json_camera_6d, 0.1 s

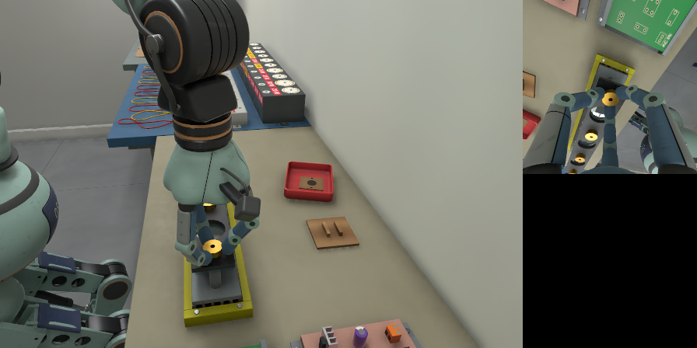R -61 91 446, -1 85 52, -100 2 -4, 19, tips 0 -17 146, 16 9 146, -15 8 146. Base. Camera 414, 1 -85 -52
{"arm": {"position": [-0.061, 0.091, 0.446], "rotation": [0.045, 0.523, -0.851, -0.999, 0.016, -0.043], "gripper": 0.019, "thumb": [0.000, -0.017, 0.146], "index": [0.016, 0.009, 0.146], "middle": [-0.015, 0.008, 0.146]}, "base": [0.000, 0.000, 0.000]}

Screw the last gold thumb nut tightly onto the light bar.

{"arm": {"position": [-0.062, 0.090, 0.446], "rotation": [-0.398, 0.476, -0.785, -0.917, -0.215, 0.335], "gripper": 0.006, "thumb": [0.000, -0.018, 0.146], "index": [0.017, 0.009, 0.146], "middle": [-0.016, 0.008, 0.146]}, "base": [0.000, 0.000, 0.000]}
